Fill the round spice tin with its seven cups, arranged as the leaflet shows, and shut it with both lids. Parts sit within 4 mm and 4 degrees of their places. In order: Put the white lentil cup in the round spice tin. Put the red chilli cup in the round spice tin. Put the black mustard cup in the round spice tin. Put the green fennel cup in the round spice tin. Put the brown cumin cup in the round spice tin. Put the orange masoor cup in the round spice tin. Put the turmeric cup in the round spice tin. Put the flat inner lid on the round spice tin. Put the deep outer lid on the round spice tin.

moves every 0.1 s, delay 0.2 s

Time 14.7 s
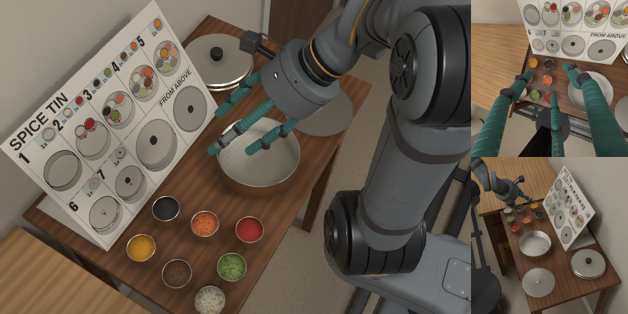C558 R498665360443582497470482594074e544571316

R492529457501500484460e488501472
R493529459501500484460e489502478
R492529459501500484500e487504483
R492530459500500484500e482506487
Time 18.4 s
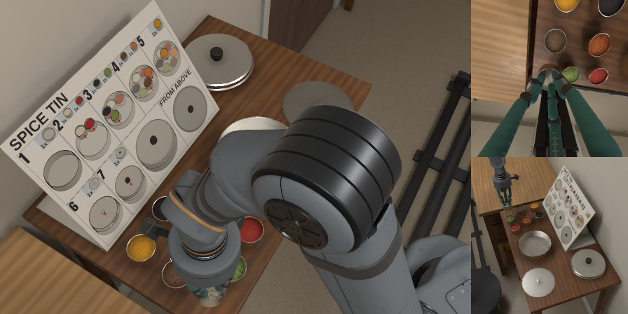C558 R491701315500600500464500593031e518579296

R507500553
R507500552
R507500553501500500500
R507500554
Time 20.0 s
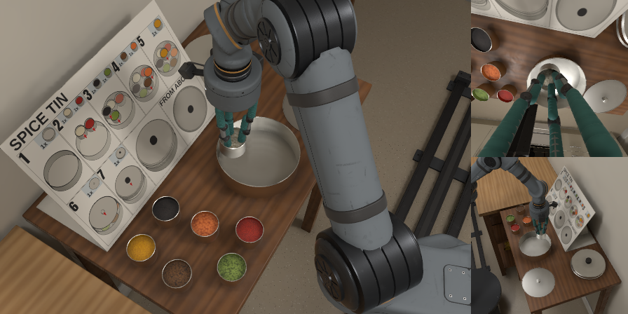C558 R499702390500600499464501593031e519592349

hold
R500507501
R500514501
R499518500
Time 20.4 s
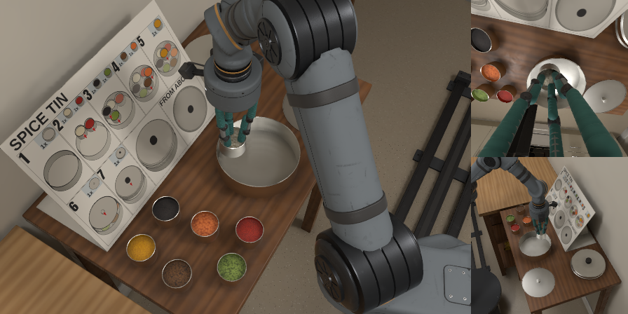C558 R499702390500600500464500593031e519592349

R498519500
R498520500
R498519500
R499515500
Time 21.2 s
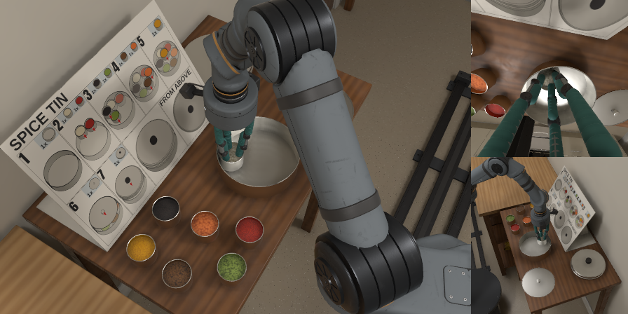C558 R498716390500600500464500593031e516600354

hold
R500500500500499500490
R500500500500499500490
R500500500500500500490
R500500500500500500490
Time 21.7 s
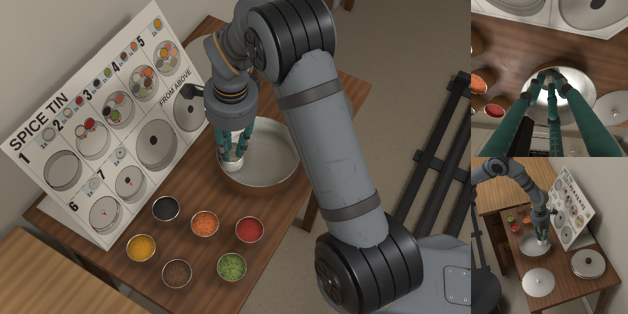C558 R498716390500600500463500593031e516600354

R500500500500500500488
hold
hold
hold
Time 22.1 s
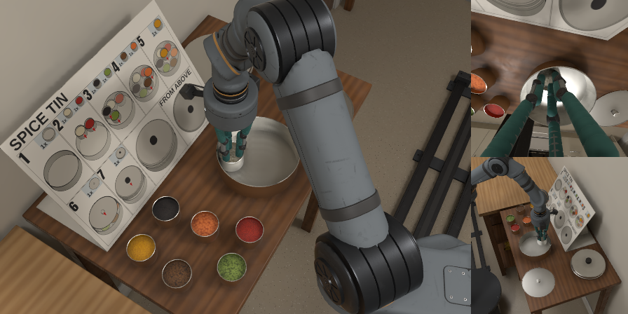C558 R498717390500600500463500593017e516600354

R500498500
R500488498
R501479494
R504478479
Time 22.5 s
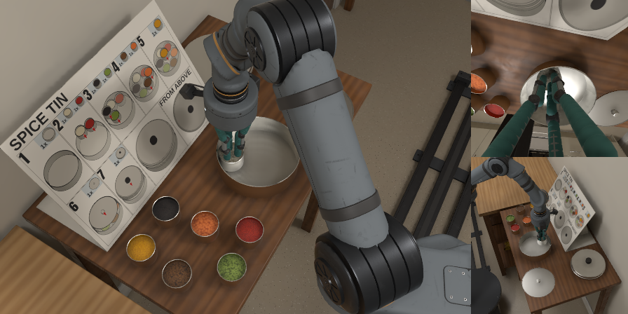C558 R498716390500600500463500593013e516600354

R508483462
R510490452
R511497448
R511500447
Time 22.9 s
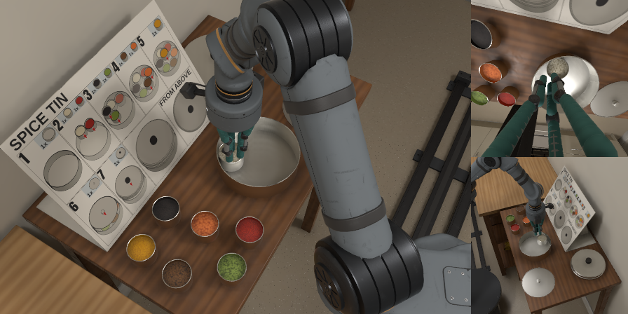C558 R500708381500600500463500593013e518592345

R510501448
R510503452
R508505460
R505508473
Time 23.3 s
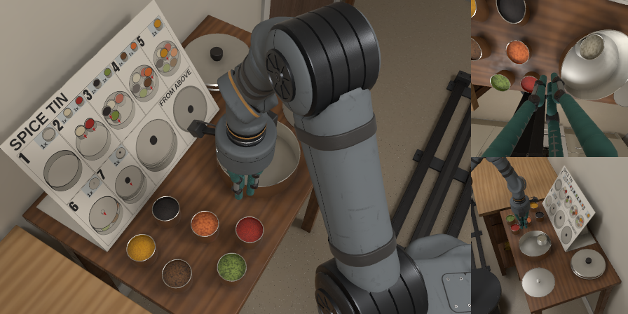C558 R505707359499600501463499593013e521585329

R503509485e498504494
R502506494
R501502498
hold
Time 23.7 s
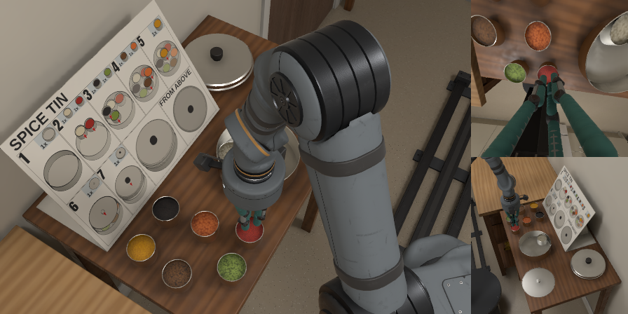C558 R508710346500600500463499593013e521584323

hold
hold
hold
R500506500
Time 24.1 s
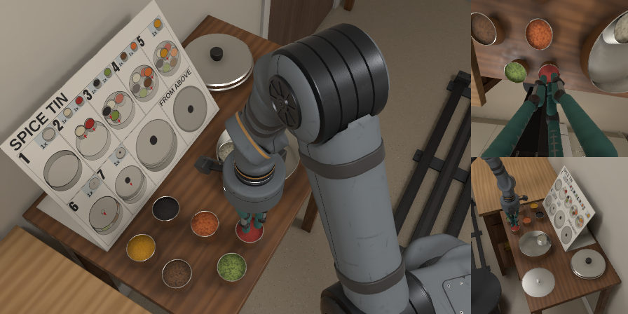C558 R508711346500600500463500593012e521585323

R500513500
R500515500
R500513500
R500510500
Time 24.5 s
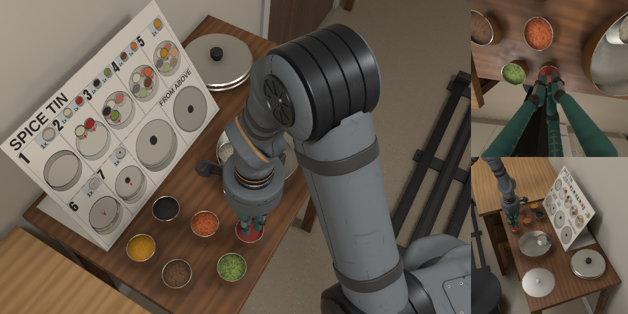C558 R508714345500600500463500593013e520586325

R500506500500500500522
hold
hold
R500500500
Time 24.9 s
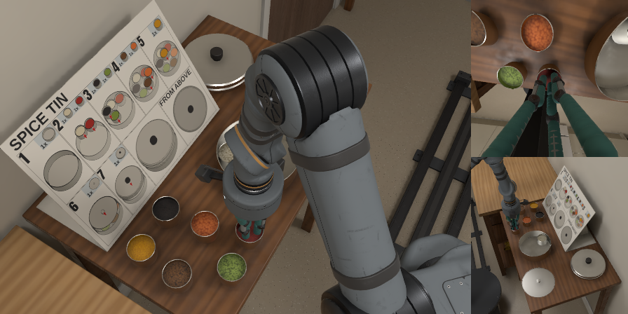C558 R508718345500600500463500593015e518590327

hold
hold
R500499500
R500490500
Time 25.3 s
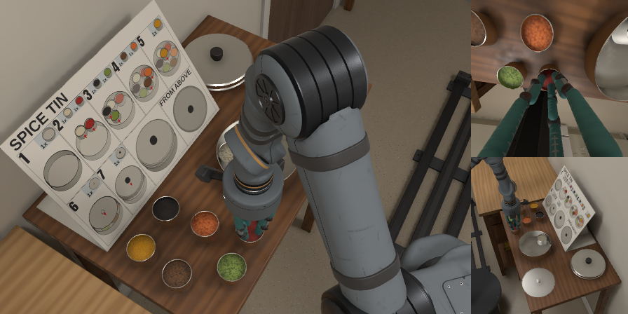C558 R508718346500600500463500593032e518590327

R500478500
R500466503
R500460508
R500467525500500500500
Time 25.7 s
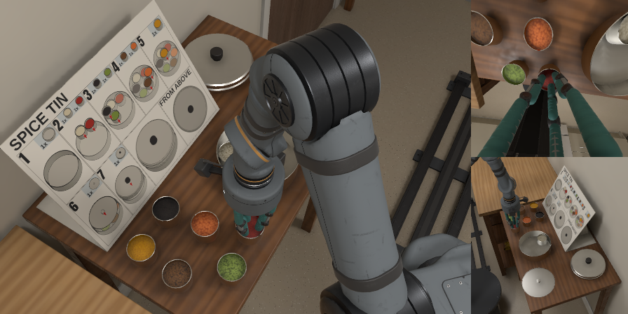C558 R508711346500600500463500593032e520586324

R500480541
R500492551
R500499554
R500501554
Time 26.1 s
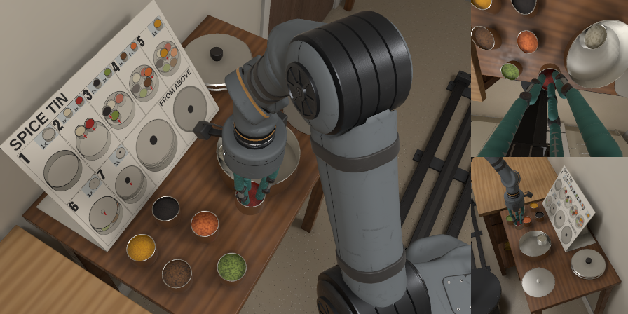C558 R508700355500600500463500593032e524581322

R500500553
R500500553
R500501552
R500503546
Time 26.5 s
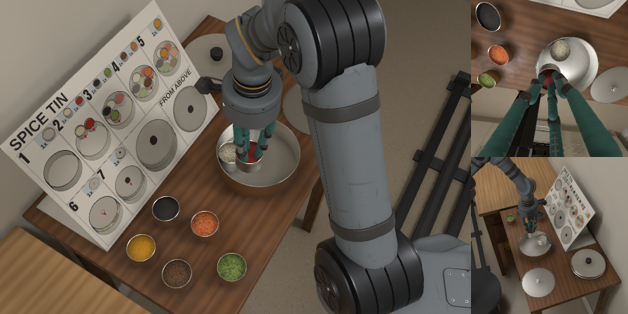C558 R508699382501600499463501593032e524586340

R500505539
R500507526
R500508514
R499505505
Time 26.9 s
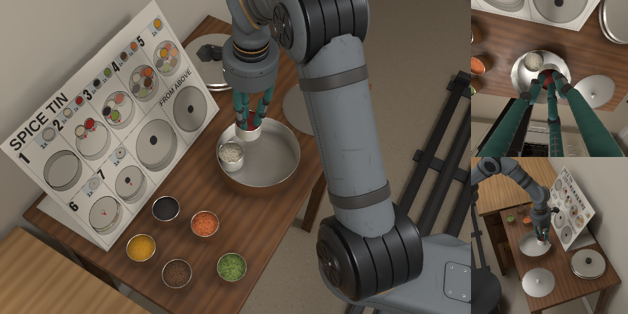C558 R508701401501600499463501593032e524593355

hold
R500500500
hold
hold
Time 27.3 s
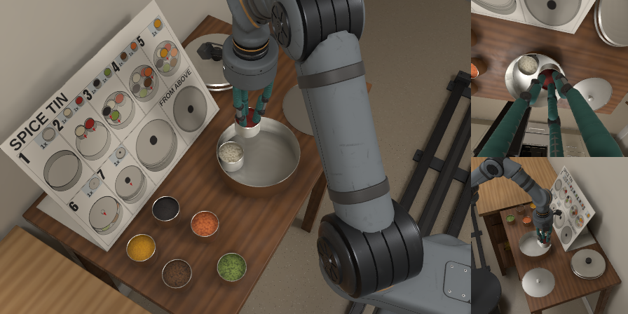C558 R507703403500600500463500593032e524596358

hold
R500506499
R500514499
R500518499
R499519500
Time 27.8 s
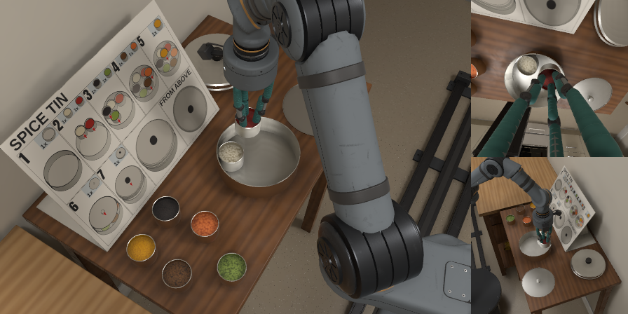C558 R507704403500600500463500593032e524596358

R497519500
R496517500
R497514500
R499510500
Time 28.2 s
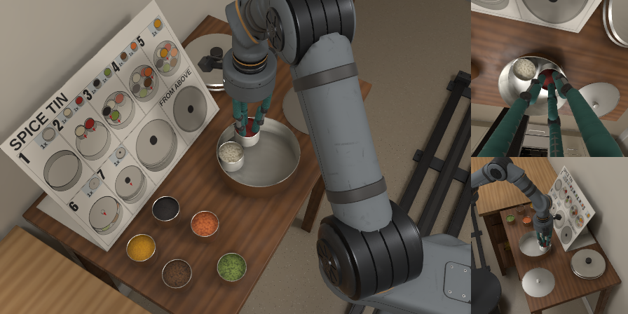C558 R507712403500600500463500593032e522601361

R500505500
hold
hold
R500500500500500500490
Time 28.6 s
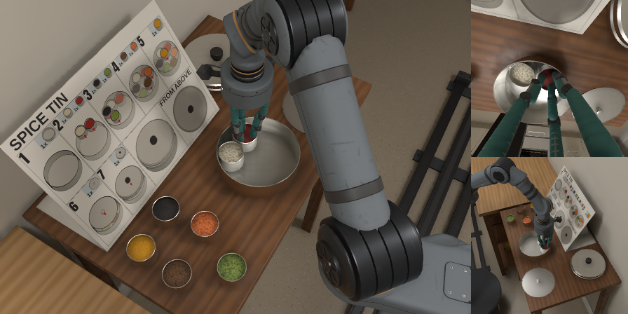C558 R506717403500600500463500593032e521603362

R500500500500500500490
R500500500500500500490
R500500500500500500490
R500500500500500500487
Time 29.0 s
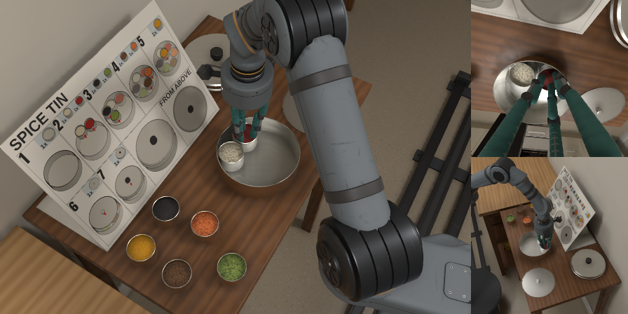C558 R506717403500600500463500593026e521603362

hold
hold
hold
R500495500
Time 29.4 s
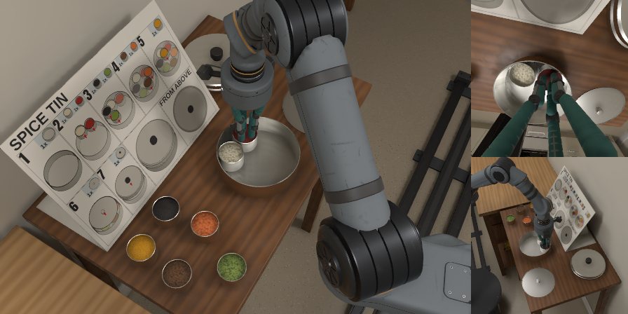C558 R506717403500600500463500593012e521603362

R499485499
R493478492
R483479481
R474485471500500500500
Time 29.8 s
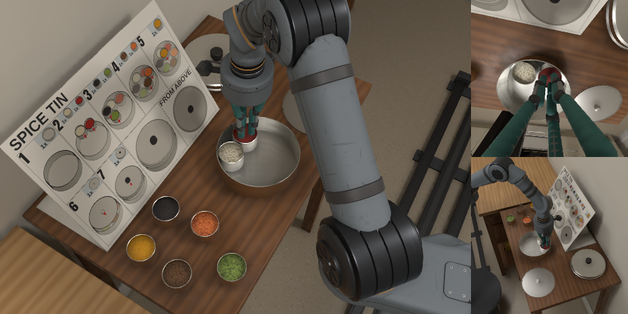C558 R506712402500600500464500593012e521602361

R469493466
R467498463
R467500463
R466500463
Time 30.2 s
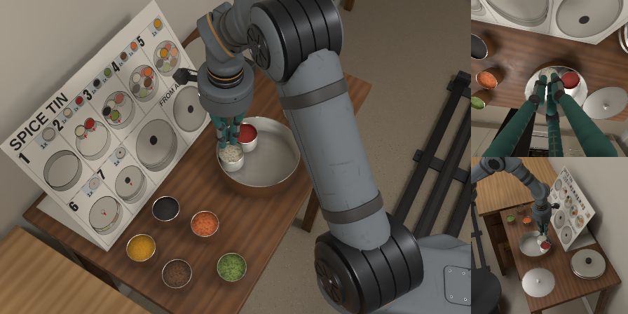C558 R494707389500600501463499593012e517596351

R466500463
R466501463
R467501463
R470502466
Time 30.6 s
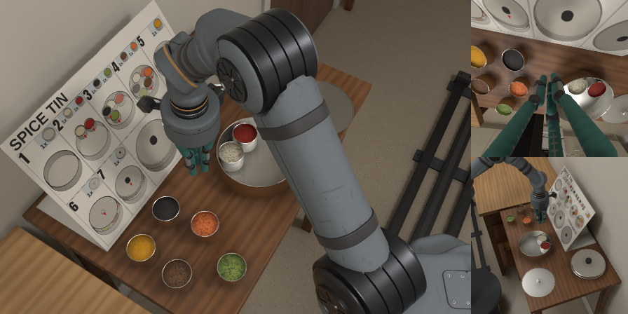C558 R480707373500600501464500593012e508595339

R475504472
R481507479
R488509488
R494507494
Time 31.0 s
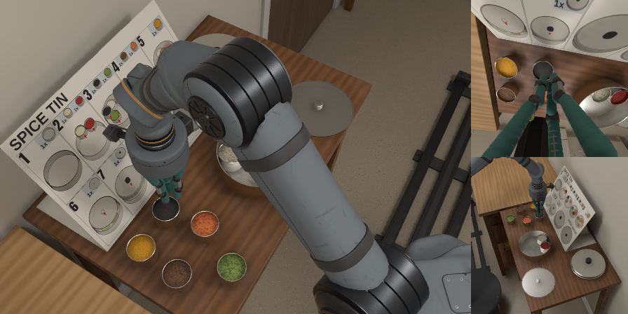C558 R468708359500600500463500593012e501596330

hold
hold
hold
hold
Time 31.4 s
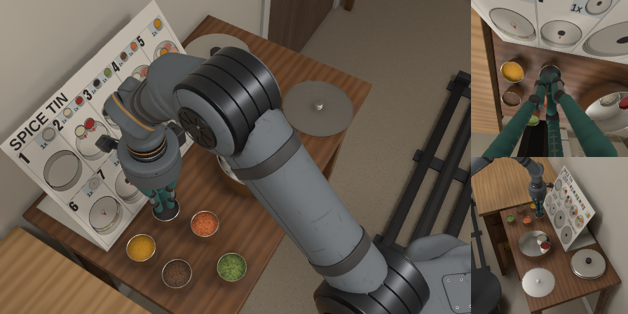C558 R465711356500600500463500593012e498598328

hold
R501506501
R501512501
R501515501
R500514501
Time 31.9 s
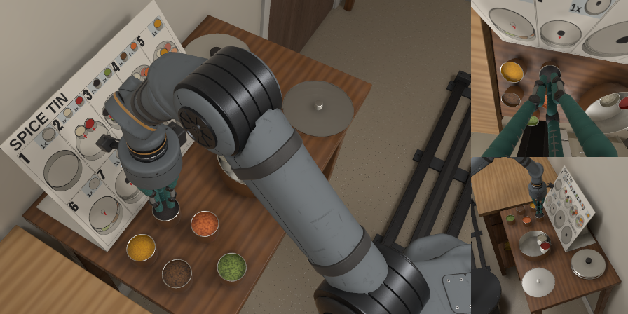C558 R466712357500600500463500593012e498598328

R500509500
R500505500500500500522
hold
R500501500
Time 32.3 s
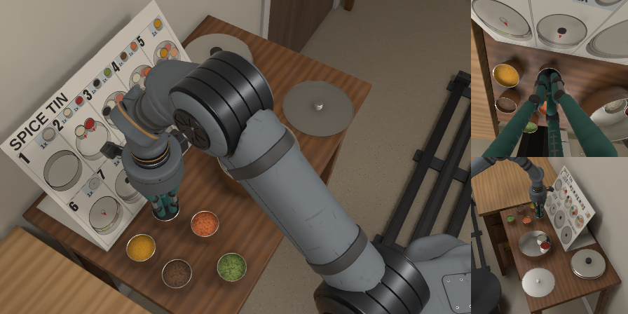C558 R466717357500600500463500593012e496602330

hold
hold
hold
R500499500
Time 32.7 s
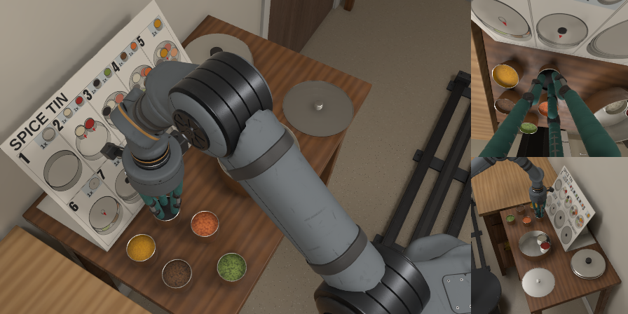C558 R466718357500600500463500593030e496602330

R500490500
R500478500
R503466501
R508460504
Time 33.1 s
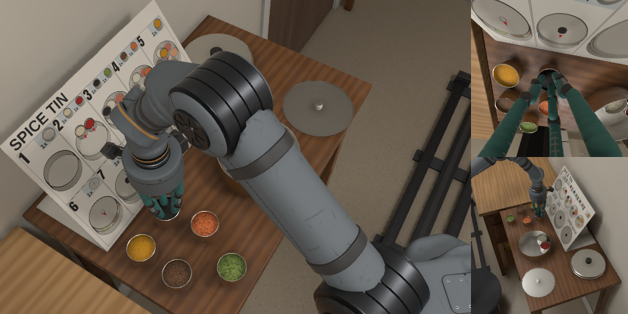C558 R466716357500600500464500593031e497601330

R522468511
R537481518
R546492523
R548497524e525493512
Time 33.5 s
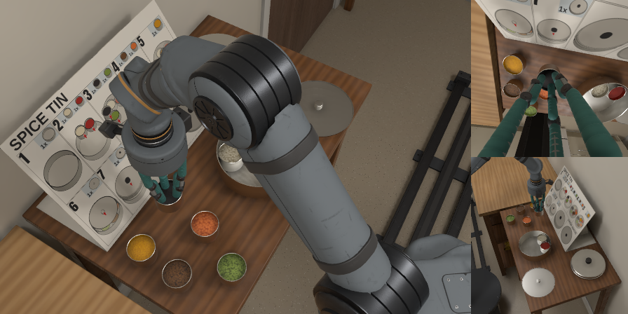C558 R470701359500600501463499593031e504592327

R548500524
R547501522
R542503521
R535505518
